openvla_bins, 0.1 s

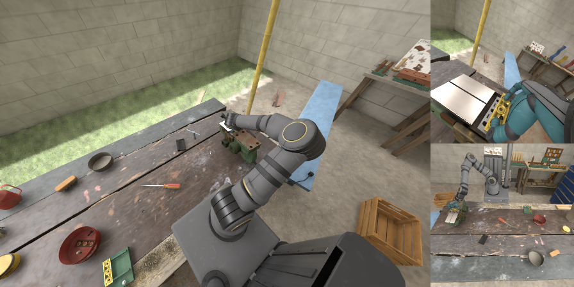R 126 -78 837, -17 40 90, 84 -42 35, 26, tips 14 14 91, 13 67 92, 5 38 52. Base. Head -38 52. Camera 1559, 0 -62 -78

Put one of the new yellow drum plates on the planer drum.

128 130 130 128 128 128 36 128 128 128 128 128 128 128 128 128 128 128 128 128 128
